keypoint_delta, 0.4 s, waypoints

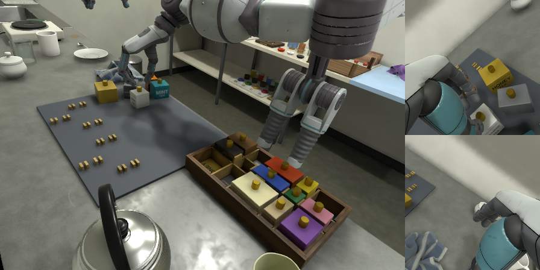R -342 177 1085, 0 100 0, -76 0 -64, 119, tips 21 -14 152, 30 130 154, 6 130 155. L -169 336 781, -1 100 -1, 90 1 43, 28, tips 21 -34 153, 34 -82 155, 9 -82 155. Base. Camera 1339, 6 56 82, 99 -10 0

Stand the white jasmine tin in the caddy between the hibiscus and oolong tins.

R500500500t500500500 L499502500505500501497500498t500501500i500500500m500500500 B500500500
